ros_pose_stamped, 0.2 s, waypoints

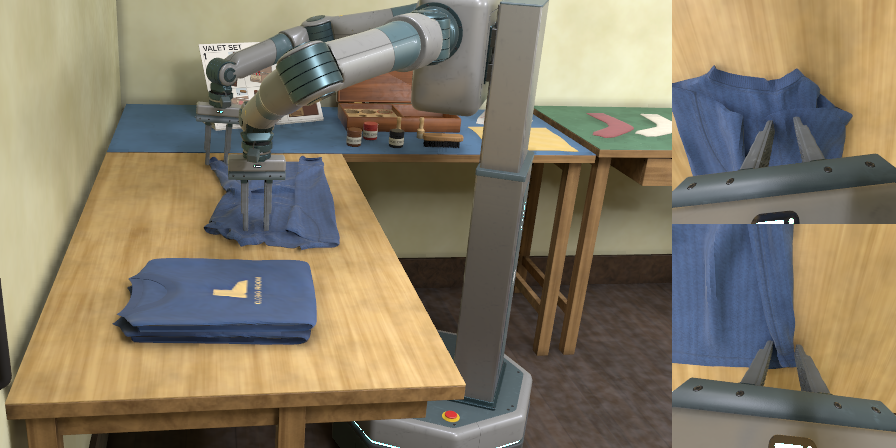R 698 31 20, 6 3 -100, 89 45 6, 41. L 397 430 18, 0 1 -100, 89 45 0, 37. Base. Camera -289 2004 710, 28 -89 -37, -95 -32 5
right_pose: {position: {x: 0.6978, y: 0.0312, z: 0.0205}, orientation: {x: 0.524, y: 0.851, z: 0.028, w: 0.017}}
right_gripper: {position: 0.0408}
left_pose: {position: {x: 0.3970, y: 0.4299, z: 0.0178}, orientation: {x: -0.526, y: -0.851, z: -0.002, w: 0.003}}
left_gripper: {position: 0.0366}
base: {forward: 0.0000, left: 0.0000, turn_left: 0.000}

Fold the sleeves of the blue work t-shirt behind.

right_pose: {position: {x: 0.6978, y: 0.0310, z: 0.0204}, orientation: {x: 0.524, y: 0.851, z: 0.028, w: 0.017}}
left_pose: {position: {x: 0.3972, y: 0.4301, z: 0.0166}, orientation: {x: -0.526, y: -0.851, z: -0.001, w: 0.003}}
left_gripper: {position: 0.0336}
